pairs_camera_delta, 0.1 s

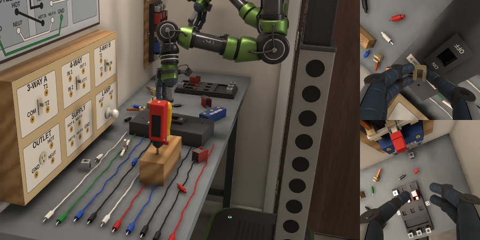R 59 -413 2046, -33 84 44, 49 -25 84, 33, tips 0 -25 145, 12 25 147, -12 24 147. L -56 -63 1563, -17 80 58, 32 60 -73, 17, tips 0 17 146, 12 -18 146, -12 -17 146. Base. Camera 1492, 4 -93 -38

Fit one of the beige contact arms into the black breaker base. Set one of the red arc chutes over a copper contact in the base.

R: position x=-1 y=-50 z=+6 rotation rx=-1.1 ry=+2.0 rz=+9.6 grip=-1 thumb thumb_x=+0 thumb_y=+0 thumb_z=+0 index index_x=+0 index_y=+0 index_z=+0 middle middle_x=+0 middle_y=-1 middle_z=+0 | L: position x=+35 y=-25 z=+72 rotation rx=+5.6 ry=-8.9 rz=-1.5 grip=-14 thumb thumb_x=+0 thumb_y=-8 thumb_z=-2 index index_x=+0 index_y=+6 index_z=-2 middle middle_x=+0 middle_y=+7 middle_z=-2 | base forward=+0 left=+0 turn_left=+0.0
